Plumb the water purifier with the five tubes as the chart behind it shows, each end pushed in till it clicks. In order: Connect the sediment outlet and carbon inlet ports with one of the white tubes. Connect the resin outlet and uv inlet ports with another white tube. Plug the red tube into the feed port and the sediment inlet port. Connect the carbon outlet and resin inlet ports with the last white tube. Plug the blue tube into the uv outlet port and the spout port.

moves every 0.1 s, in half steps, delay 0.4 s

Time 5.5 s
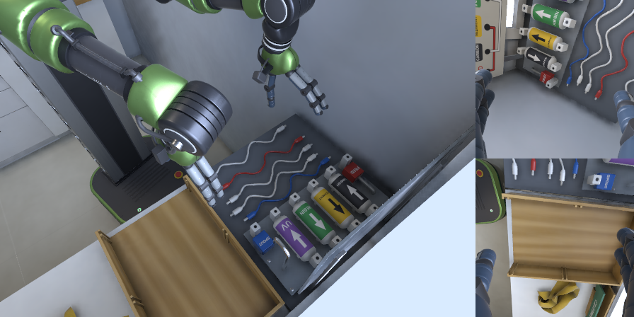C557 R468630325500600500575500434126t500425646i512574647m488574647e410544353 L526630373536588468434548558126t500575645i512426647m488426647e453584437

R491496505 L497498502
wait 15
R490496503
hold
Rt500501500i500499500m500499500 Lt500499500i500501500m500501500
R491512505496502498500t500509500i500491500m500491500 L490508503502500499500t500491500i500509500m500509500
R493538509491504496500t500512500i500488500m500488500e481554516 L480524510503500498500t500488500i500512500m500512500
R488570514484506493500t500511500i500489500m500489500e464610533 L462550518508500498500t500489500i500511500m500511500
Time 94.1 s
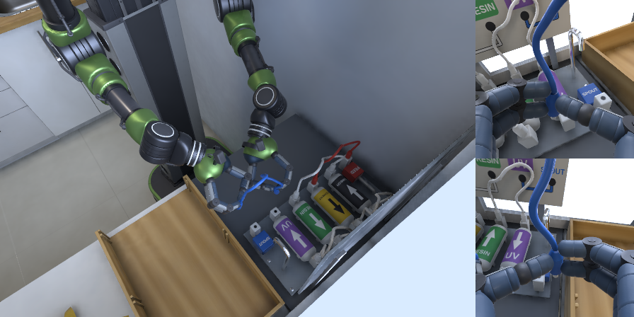C557 R494659320557540428427485433005t500490626i512512630m488512631e392615411 L515670333534536413407523473005t500509626i512488631m488487631e489617466

R500504503499502498500t500509495i500490494m500488493 Lt500491495i500511494m500513493
hold
hold
Lt500490494
hold
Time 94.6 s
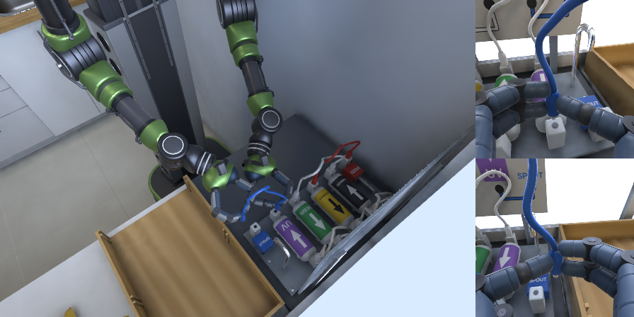C557 R495665316549528418416492447005t500490626i512512630m488512631e393615407 L517678328539528412408509462005t500509626i512488631m488487632e491616456

hold
hold
L495502503499500498500
L495506506
L495510506498500497500
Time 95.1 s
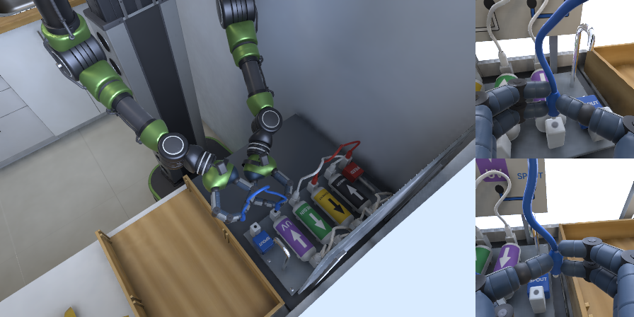C557 R495665317549528417416492447005t500490626i512512630m488512631e393615407 L517678328539528412408509462005t500510626i512488631m488487632e491616456

L496512505
R498498501 L497514502
L498514501
L498512501
L500512503
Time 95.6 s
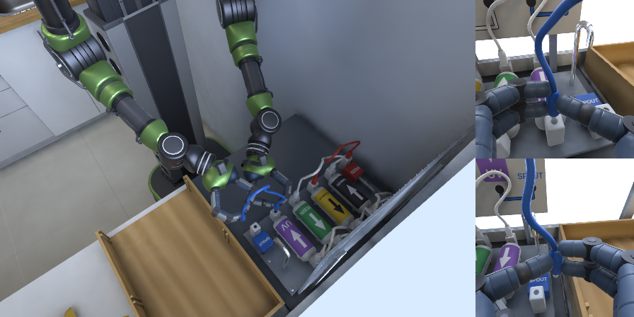C557 R495665317549527417416492447005t500490626i512512630m488512631e393615407 L516679329539527412408510462005t500510626i512488631m488487632e491616455

L500514503
L500516503t500489494i500512493m500513492
L500518503t500487492i500513492m500515491
L500518503t500486491i500515491m500516490
L499520506t500485490i500516490m500517489
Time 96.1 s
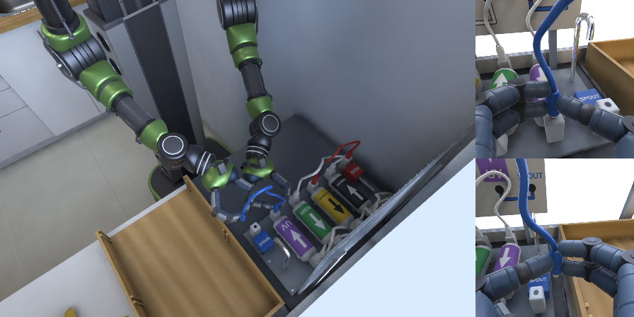C557 R495665317549527417416492447005t500490626i512512630m488512631e393615407 L516682329539526412408510462005t500510626i512488631m488487632e492616453

L499524506
L499526506
L498524504
L497528507
L500500500500500500500
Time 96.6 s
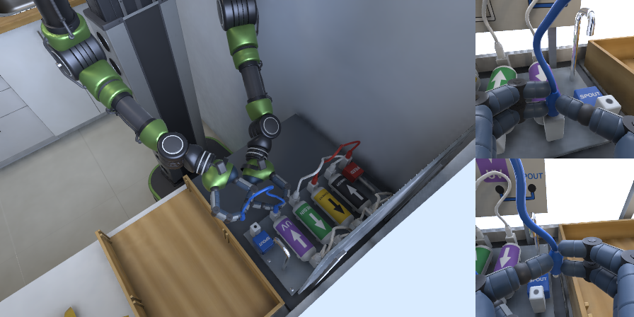C557 R495665317549527417416492447005t500490626i512512630m488512631e393615407 L516684329539526412408510462005t500509626i512488631m488487632e493615451

L501500502503500500500
hold
hold
hold
hold
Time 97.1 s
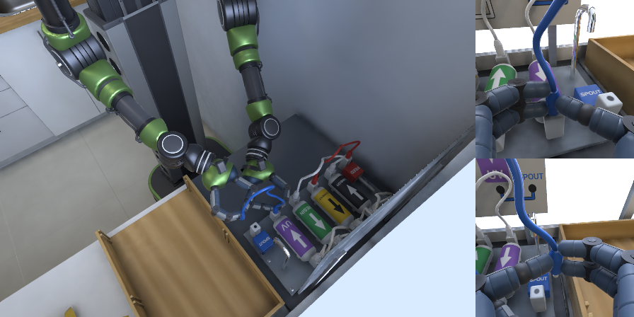C557 R495665317549527417416492447005t500490626i512512630m488512631e393615407 L516684329539526411408510462005t500509626i512488631m488487632e493615450

L498500504
L496500505t500489492i500512492m500514491
L497500507t500499499i500503497m500504496
L496500508t500509502i500494499m500495498
L495500511t500512504i500492500m500492499
